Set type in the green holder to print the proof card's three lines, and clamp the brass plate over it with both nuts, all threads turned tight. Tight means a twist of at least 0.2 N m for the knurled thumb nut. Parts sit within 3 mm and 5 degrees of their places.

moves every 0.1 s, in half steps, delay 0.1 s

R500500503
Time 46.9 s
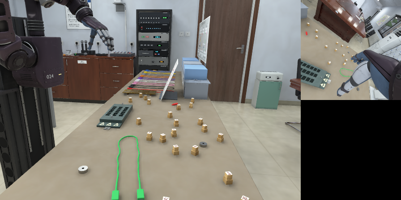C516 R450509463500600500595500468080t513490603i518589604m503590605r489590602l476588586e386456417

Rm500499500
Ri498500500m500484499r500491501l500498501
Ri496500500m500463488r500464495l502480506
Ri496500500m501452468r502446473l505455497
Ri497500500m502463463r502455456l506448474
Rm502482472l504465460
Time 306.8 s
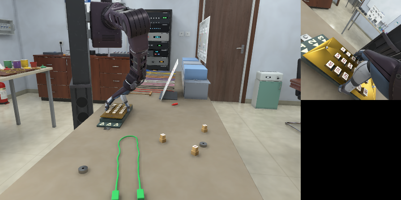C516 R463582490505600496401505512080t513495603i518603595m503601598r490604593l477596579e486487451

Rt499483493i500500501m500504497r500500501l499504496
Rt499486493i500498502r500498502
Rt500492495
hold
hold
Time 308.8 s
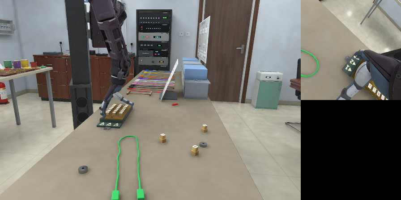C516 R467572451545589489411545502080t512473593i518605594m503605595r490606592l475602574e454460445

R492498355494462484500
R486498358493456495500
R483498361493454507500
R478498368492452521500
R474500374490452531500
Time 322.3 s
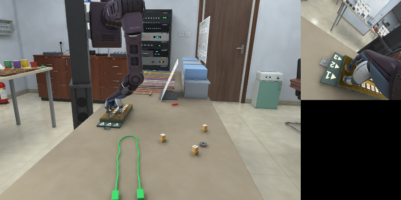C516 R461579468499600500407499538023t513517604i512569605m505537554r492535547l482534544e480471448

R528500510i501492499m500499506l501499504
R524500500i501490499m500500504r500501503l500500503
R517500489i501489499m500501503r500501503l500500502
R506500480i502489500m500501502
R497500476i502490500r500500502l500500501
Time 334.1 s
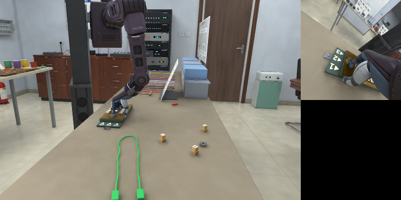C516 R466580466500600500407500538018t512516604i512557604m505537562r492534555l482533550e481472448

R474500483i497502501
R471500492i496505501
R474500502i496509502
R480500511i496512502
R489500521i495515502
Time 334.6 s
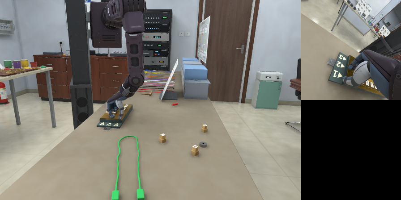C516 R462580463500600500407500537015t512516604i513550603m505537562r492534555l482533550e481471448

R497498530i495519502
R506498536i494523502
R514498542i494526502
R518498540i493530502
R516500532i493534501
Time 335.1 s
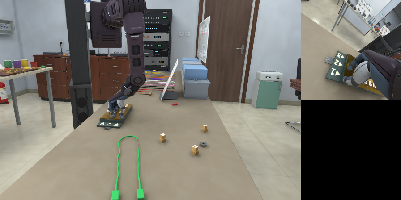C516 R464580466500600500407500537014t513516604i514548603m505537562r492534555l482533550e481471448

R508502509i494533499
R506504492i496522497
R508502488i501494501
Ri503483502
Ri503481502
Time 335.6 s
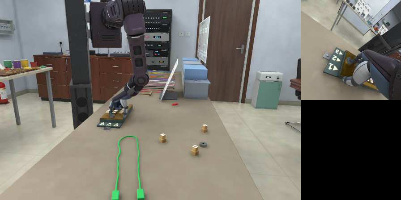C516 R466580468500600500407499538030t512516604i509581604m505537562r492534555l482533550e481473448

Ri503480500
Ri503482499
Ri503484499
Ri503490499
hold
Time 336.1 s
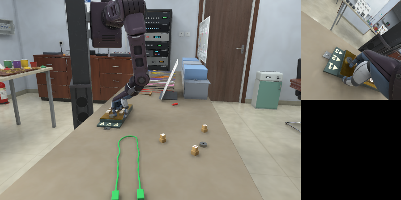C516 R467580468500600500407500538018t512516604i513558604m505537562r492534555l482533550e481472448

Ri500502501
R497498497i499506501
R495500488i498507501
R488500481i499508501
R481500479i499509501
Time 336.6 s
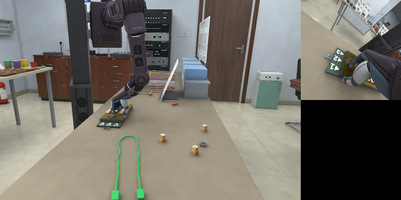C516 R466580466500600500407500538018t512516604i513557605m505537562r492534555l482533550e481472448

R472500482i500510501
R468500492i500512501
R470500503i500514501
R477500513i499516501
R489500524i498515501
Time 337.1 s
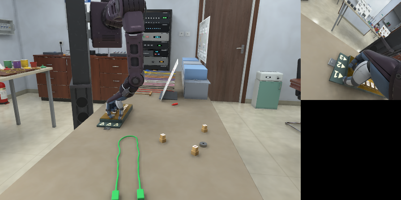C516 R461580463500600500407500537020t512516604i514561605m505537562r492534555l482533550e481471448

R502498528
R513498526i499499500
R519500523i500493500
R522500518i500491500
R525500512i501489499
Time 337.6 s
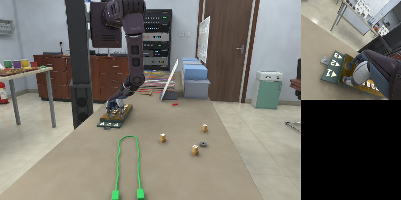C516 R462580468499600500407499537026t512516604i512572606m505537562r492534555l482533550e481472448

R521500505i501488499
Ri501487499
R506500500i502488499
hold
Ri502493499
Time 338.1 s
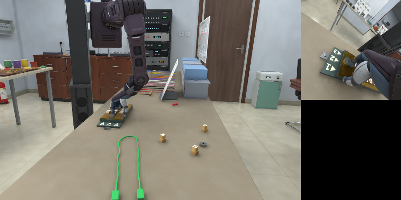C516 R466580469500600500407500538020t512516604i512561605m505537562r492534555l482533550e481473448

R501498499i501496500
R503500494i501500500
R505500493i500502501
R505500490i499505501
R500500489i499505501
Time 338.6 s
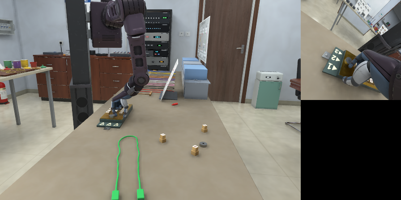C516 R466580468500600500407500538018t512516604i513557605m505537562r492534555l482533550e481473448

R498500489i499505501
R493500487i500505500
R491500487i501506500
R486500488i501507500
R485500489i501509501
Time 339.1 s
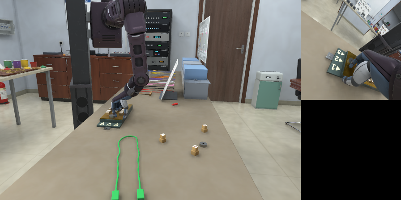C516 R466580465500600500407500538018t512516604i513558604m505537562r492534555l482533550e481472448

R483500494i500510501
R482500495i500512502
R482500498i500513502
R480500499i500515502
R480500502i499516501
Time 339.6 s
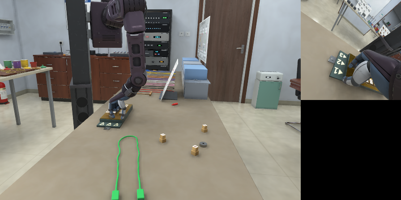C516 R464580463500600500407500538018t512516604i514557605m505537562r492534555l482533550e481471448

R479500506i499517501
R480498511i498518500
R498498504500500500500i498519500
R504500502i497517499
Ri498502499
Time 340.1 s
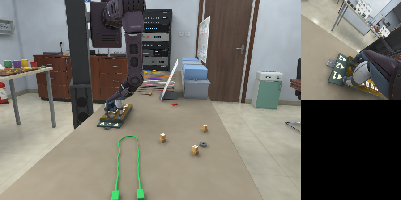C516 R462580463500600500407500537027t512516604i513574605m505537562r492534555l482533550e481471448

Ri499496500
Ri500490501
Ri501488501
Ri501486500
Ri501487499
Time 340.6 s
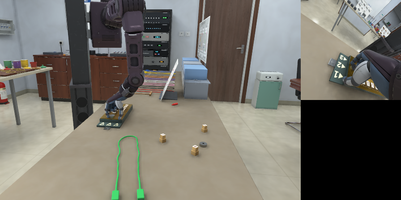C516 R462580462500600500407500537025t512516604i512570606m505537562r492534555l482533550e481471448

Ri500491499
R501498501i500493499
R499492501501494501500
R496486501501486501500
R493482507500470503500i499500500
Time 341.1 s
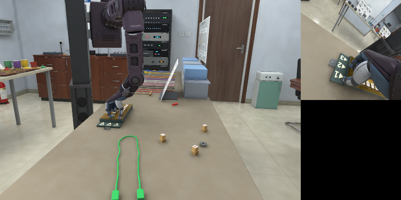C516 R462579462500600501406500535019t512516604i513558605m505537562r492534555l482533550e481471448

R491484514500458503500i499504501
R486488524500446503500i500505501
R483492529500444503500
R483494529500448503500
R488498525500458503500
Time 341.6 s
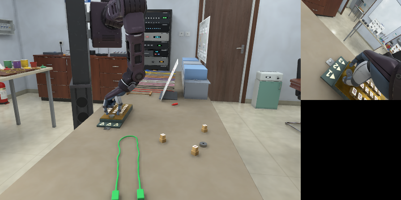C516 R459576466497600500400497498021t512516604i513563606m505537562r492534555l482533550e482470448

R494500514499474501500
hold
hold
R500498503500500500500
R500500503
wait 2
R500502503
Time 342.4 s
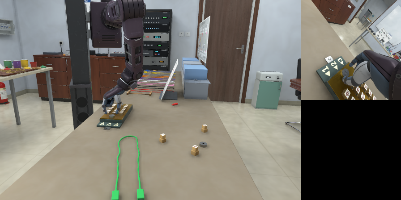C516 R457576468497600499402497483021t512516604i513563606m505537562r492534555l482533550e481474448

R498504504
R498508504
R498510504
R500512503
R501512501
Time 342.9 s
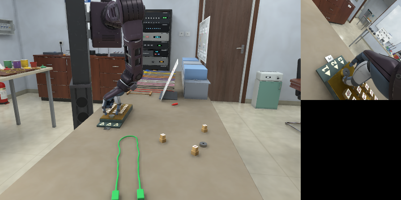C516 R457578469497600499402497483021t512516604i513563606m505537562r492534555l482533550e481476448

R501510501
R500508503
R500506503
hold
R500504500
Rt500499500
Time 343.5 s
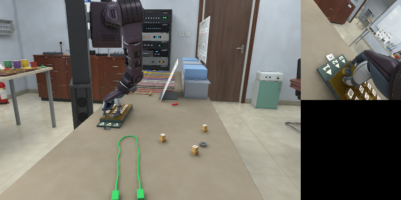C516 R457580469497600499402497483021t513516604i513563606m505537562r492534555l482533550e480478448

hold
hold
R500500503
R500498503t501499501
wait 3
Rt501505500i500495500
Rt500506500
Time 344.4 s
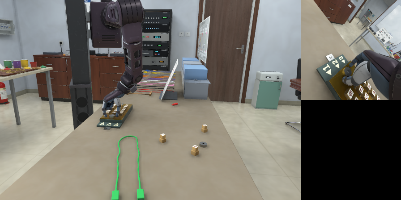C516 R457580468497600499402497483021t513515605i513563606m505537562r492534555l482533550e480478448

Ri500494500
Rt500506500i500494500
Rt500506500i500494500
Rt500504500i500494500
Rt500507498i500493498
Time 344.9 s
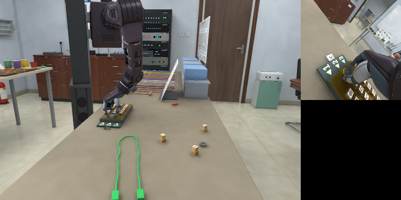C516 R457580468497600499402497483012t513521605i513555606m505537562r492534555l482533550e480478448

Rt502520493i503481493m500500498r500500498l501500499
Rt504532486i506471485m500500497l501500498
Rt504536483i507468482r500500497
Ri507468482m500500497l500500498
Rm500500497r500500498l500500498
Rr500500498
Rm500500497r500500498l500500498
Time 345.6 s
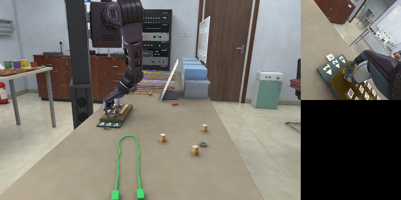C516 R457580468497600499402497483009t512523605i513553605m506537557r492533552l482533546e480478448

hold
Rm500500498r500500498l500501498
R500498503500506500500t505535483m500500498r500500498
R500498503500518500500
R500498500500528500500
R500498500500532500500m500501498r500501499l500501499
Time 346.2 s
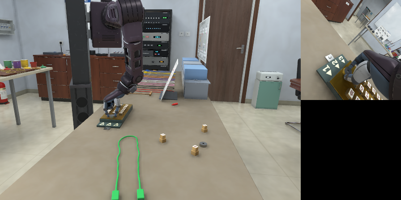C516 R457580468497600500401497489009t511523604i513553605m506537554r492533549l482534544e480477448

R500498503500532500500
R500498503500532500500
R500498503500532500500
R500498503500532500500t511535483r500501499
R500498503500532500500
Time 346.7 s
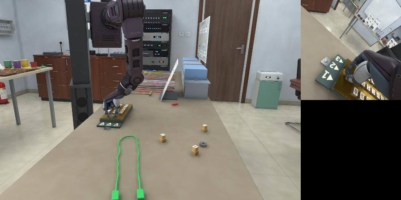C516 R457580468497600501401497516009t507523604i513553605m506538552r492534548l482535543e481474448

R500498503500532500500
R500498503500532500500
R500498503500532500500t514535483r499501499
R500498503500532500500
R500498503500532500500
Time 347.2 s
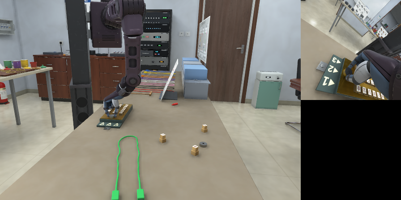C516 R457580468497600501409497540009t506523604i514553605m506538552r492535547l482535543e481473448

R500498503500534500500
R500498503500534500500t516535482i506469483
R500498503500528500500
R500498503500520500500
R500498503500514500500t518536482
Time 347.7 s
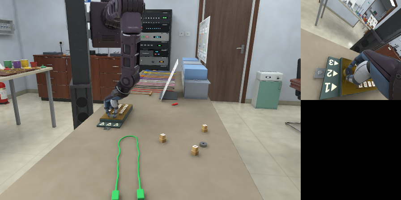C516 R457580468497600502421496561009t506523604i514552605m506538552r491536547l482535543e480472448

R500500503500498500500
hold
Rt519536482
hold
hold
R501498501500506500500t519537481i506470484
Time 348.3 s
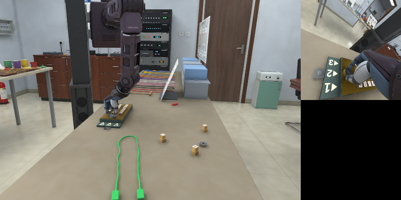C516 R457580468497600502421496561009t507523604i514552605m506538552r491536547l482535543e480472448

R503498503500512500500
R503500503500518500500
R503500503499518499500
R503500503499514499500
R503498503500510500500
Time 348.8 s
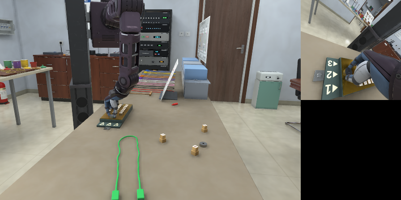C516 R457580468498600503427497568010t509523604i513553605m506538552r491536547l482535543e480471448

R501500501500508500500
R501500501499508501500
R501500501500500500500
hold
hold
